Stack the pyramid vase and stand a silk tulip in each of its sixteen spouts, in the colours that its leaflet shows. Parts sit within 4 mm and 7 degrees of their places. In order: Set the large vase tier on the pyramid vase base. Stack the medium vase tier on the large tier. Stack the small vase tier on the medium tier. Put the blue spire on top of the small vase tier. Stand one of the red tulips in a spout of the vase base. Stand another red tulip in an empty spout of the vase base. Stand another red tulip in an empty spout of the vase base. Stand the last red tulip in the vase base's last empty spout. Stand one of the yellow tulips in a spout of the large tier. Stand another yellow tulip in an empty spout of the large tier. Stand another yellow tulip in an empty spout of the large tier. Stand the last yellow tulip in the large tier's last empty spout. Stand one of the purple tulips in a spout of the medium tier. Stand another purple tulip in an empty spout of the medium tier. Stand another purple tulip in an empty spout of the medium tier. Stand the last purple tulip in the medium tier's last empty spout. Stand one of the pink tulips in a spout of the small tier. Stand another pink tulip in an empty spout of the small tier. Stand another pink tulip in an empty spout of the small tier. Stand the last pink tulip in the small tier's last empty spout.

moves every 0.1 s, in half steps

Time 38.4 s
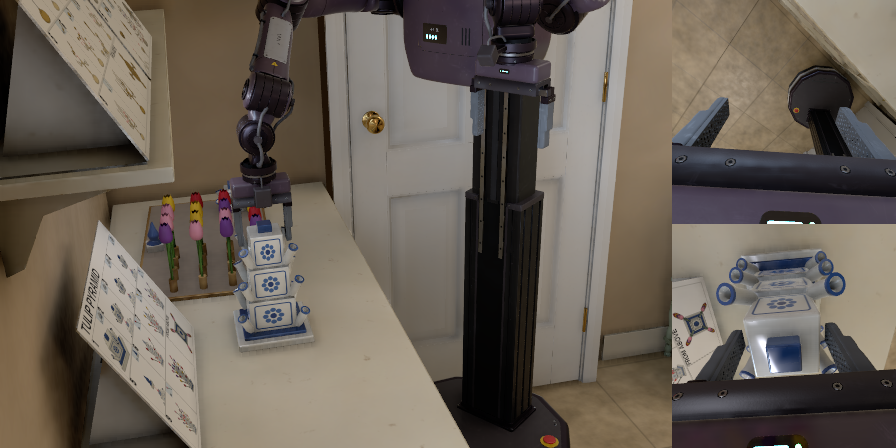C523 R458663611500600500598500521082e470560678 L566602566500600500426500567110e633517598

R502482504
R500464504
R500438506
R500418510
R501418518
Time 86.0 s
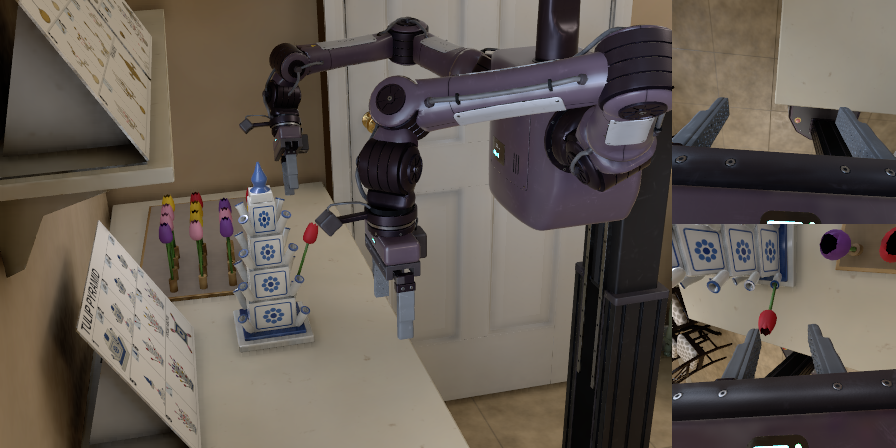C523 R467656663505583444472555579047e538589716 L513641495500600500479500598110e586556482

R443488596488460552500e500494500
R445500596490462556500e494506496
R447508598494462558500e486510492
R451518600498462558500e476514491
R455524595500464560500e469520483
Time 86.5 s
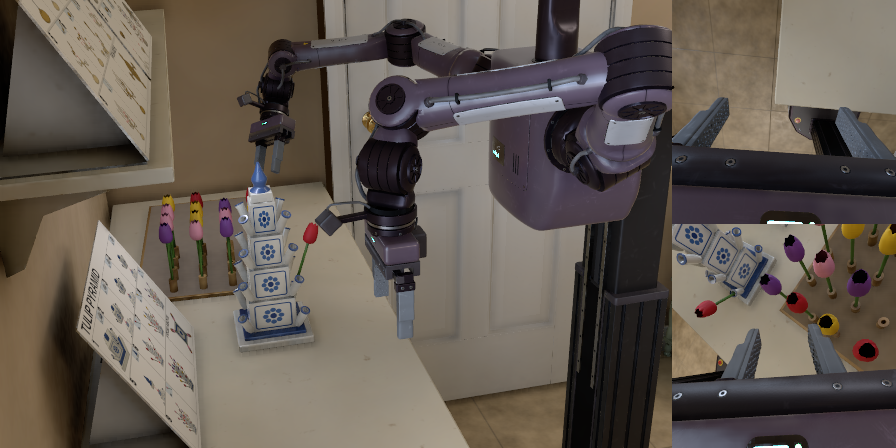C523 R451656690485575436422532555047e536590715 L513641495500600500479500598110e586556482

R465532585500470552500e467520481
R472534571501476542500
R482528551503484530500
R491522532503492518500
R498516516
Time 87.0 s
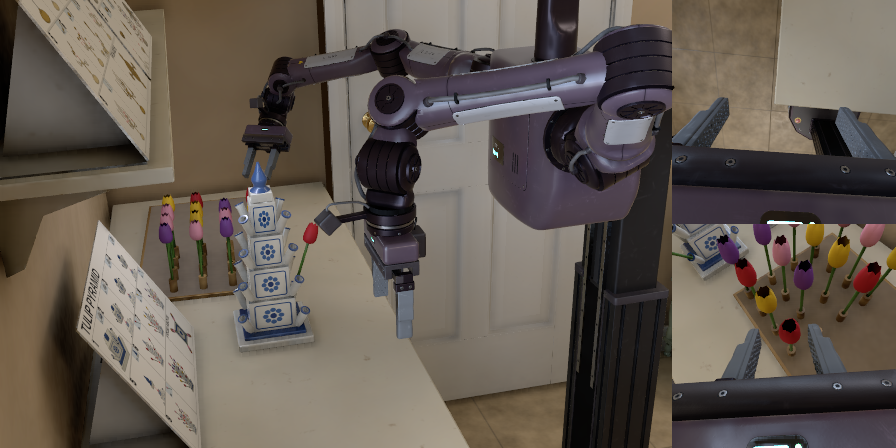C523 R444665708474568432407501537047e529595711 L513641496500600500479500598110e586556482

R500510504
hold
R502498498
hold
hold
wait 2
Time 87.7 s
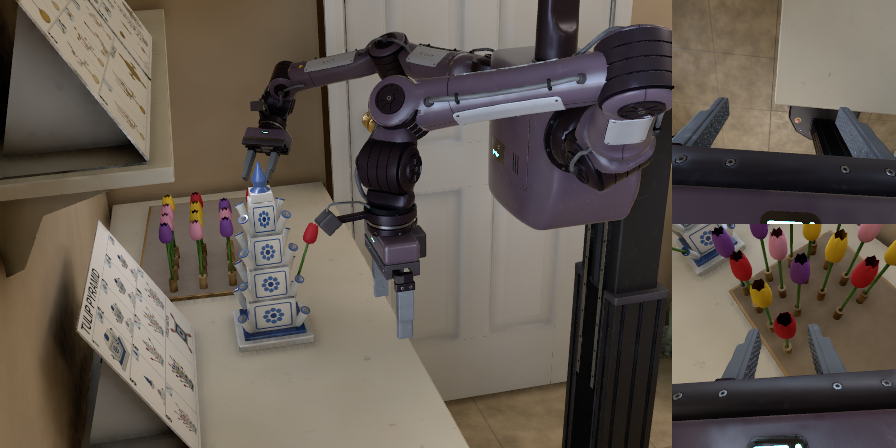C523 R443667709473568432407501538047e529596711 L513641496500600500479500598110e586556482

R506496496
hold
hold
hold
R498512490500500502500
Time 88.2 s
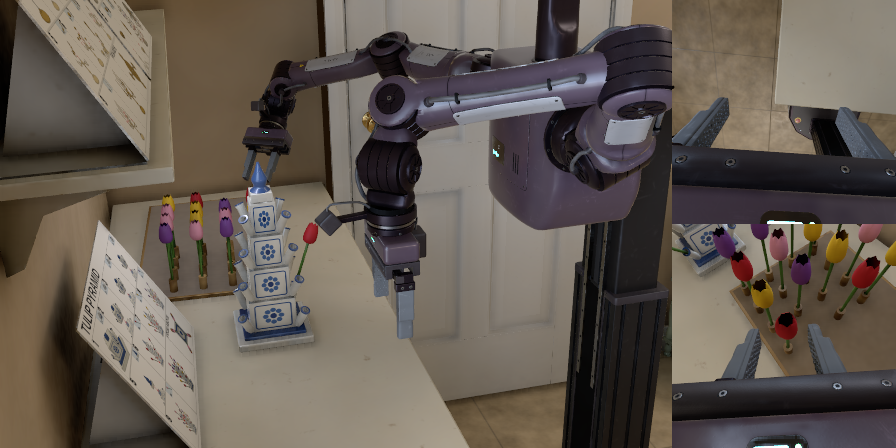C523 R444667709473568432407500538047e529596711 L513641495500600500479500598110e586556482

R493528480
R491540474
R491546470500500502479
R495536476
R500518486
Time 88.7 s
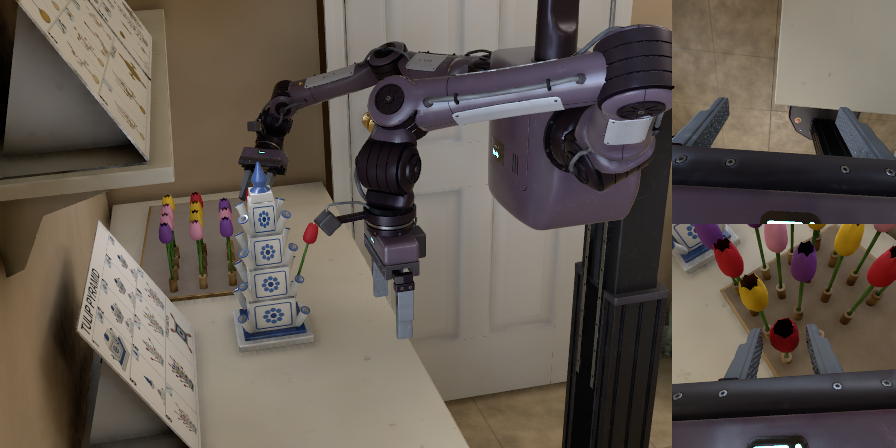C523 R441678702472568432407500537037e529602711 L513641495500600500479500598110e586556482

R502504494
hold
hold
hold
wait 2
R502484498
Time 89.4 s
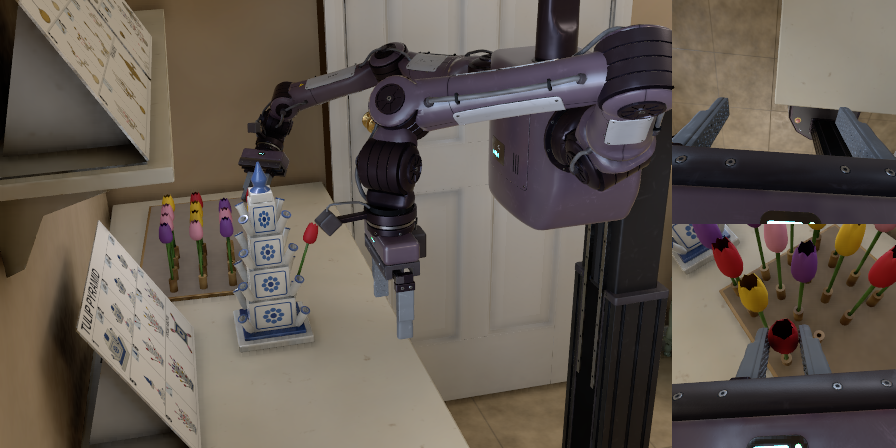C523 R441678702472568432407499537029e529602711 L513641495500600500479500598110e586556482

R502466498
R504440498
R506422494502500498500
R514422486502502494500
R525430473502506490500
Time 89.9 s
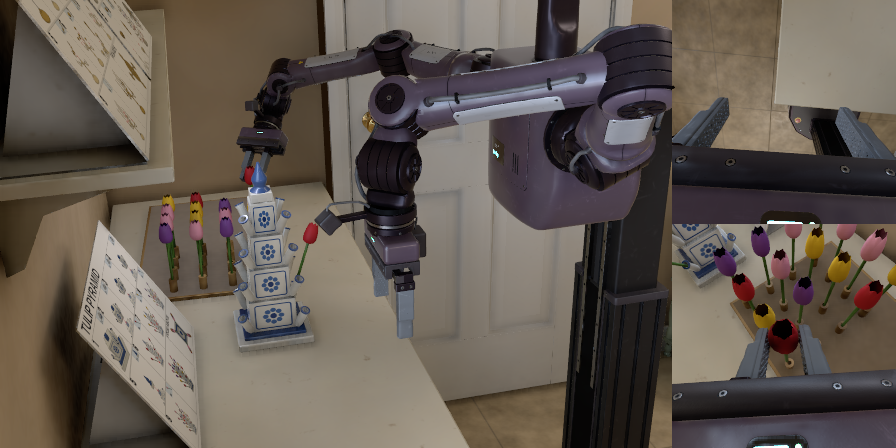C523 R442663701473569433408501538029e532594713 L513641495500600500479500598110e586556482

R541436455505518480500
R552442434509528470500
R551458416511534466500
R543474405513540464500
R527488399513546464500
